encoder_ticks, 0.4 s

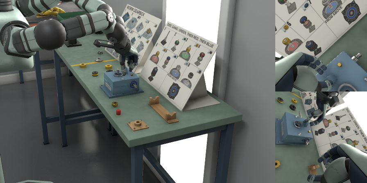R joints 161 71 27 117 50 -15 -78, 449 -312 172, 0 0 -100, 82 58 0, 20, tips 13 16 105, 13 62 105, 5 37 62, -9 34 55. L joints 118 -17 52 64 52 -24 4, 535 -107 105, -29 -12 -95, -95 -6 30, 24, tips 13 -22 104, 20 -58 105, 5 -59 105, -8 -34 55. Torso joints 753. Base. Camera -65 -1546 695, 37 83 -42, 91 -41 1
3885,2858,2359,3383,2618,1875,1155,20,13,16,105,13,62,105,5,37,62,-9,34,55,3392,1851,2641,2775,2636,1774,2098,24,13,-22,104,20,-58,105,5,-59,105,-8,-34,55,753,0,0,2048

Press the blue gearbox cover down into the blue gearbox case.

3884,2858,2359,3382,2617,1875,1155,20,13,16,105,13,63,105,5,37,62,-9,34,54,3433,1866,2655,2939,2620,1974,2159,21,13,-25,104,20,-58,105,5,-58,105,-8,-34,56,753,0,0,2048
